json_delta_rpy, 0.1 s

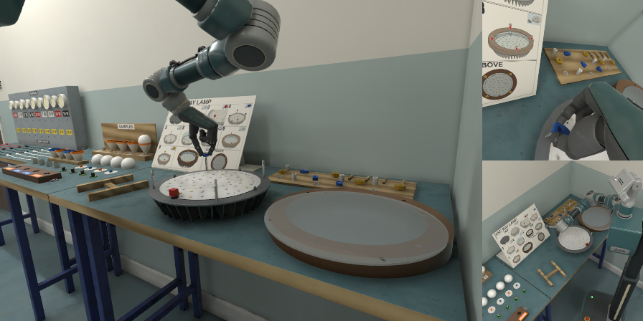R 488 -197 108, 8 3 -100, 33 -94 0, 4, tips 15 33 124, 16 59 125, 7 45 63, -10 43 56, -22 42 51. Base. Camera -290 -474 249, 96 21 -21, 21 -98 -5

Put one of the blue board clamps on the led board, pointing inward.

{"arm": {"grip": 0.00, "thumb": {"thumb_x": 1.8, "thumb_y": 0.5, "thumb_z": -0.1}}}
